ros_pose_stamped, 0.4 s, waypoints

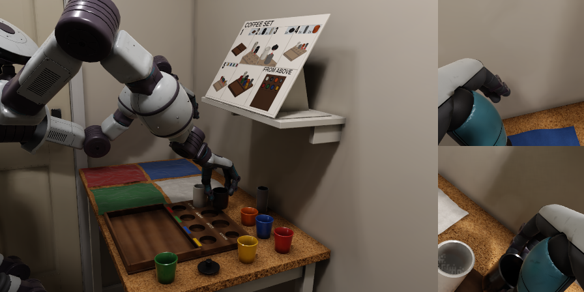R 620 -569 93, 14 -2 -99, 98 -14 14, 51, tips 22 20 153, 30 92 155, 6 91 155. L 839 -112 263, 0 0 -100, -100 0 0, 119, tips 21 13 152, 30 -130 154, 6 -130 154. Base. Camera -231 -1388 570, 69 68 -26, 71 -71 4
right_pose: {position: {x: 0.6196, y: -0.5692, z: 0.0932}, orientation: {x: 0.753, y: 0.654, z: 0.047, w: 0.055}}
right_gripper: {position: 0.0507}
right_thumb: {thumb_x: 0.0216, thumb_y: 0.0203, thumb_z: 0.1534}
right_index: {index_x: 0.0297, index_y: 0.0919, index_z: 0.1545}
right_middle: {middle_x: 0.0057, middle_y: 0.0909, middle_z: 0.1547}
left_pose: {position: {x: 0.8391, y: -0.1122, z: 0.2632}, orientation: {x: 0.707, y: -0.707, z: 0.000, w: 0.001}}
left_gripper: {position: 0.1190}
left_thumb: {thumb_x: 0.0214, thumb_y: 0.0135, thumb_z: 0.1519}
left_index: {index_x: 0.0299, index_y: -0.1296, index_z: 0.1536}
left_middle: {middle_x: 0.0058, middle_y: -0.1301, middle_z: 0.1545}
base: {forward: 0.0000, left: 0.0000, turn_left: 0.000}

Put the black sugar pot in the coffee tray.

right_pose: {position: {x: 0.5859, y: -0.5596, z: 0.0861}, orientation: {x: 0.753, y: 0.655, z: 0.044, w: 0.053}}
right_gripper: {position: 0.0358}
right_thumb: {thumb_x: 0.0225, thumb_y: 0.0353, thumb_z: 0.1514}
right_index: {index_x: 0.0297, index_y: 0.0816, index_z: 0.1535}
right_middle: {middle_x: 0.0064, middle_y: 0.0859, middle_z: 0.1536}
left_pose: {position: {x: 0.8392, y: -0.1122, z: 0.2635}, orientation: {x: 0.707, y: -0.707, z: 0.000, w: 0.000}}
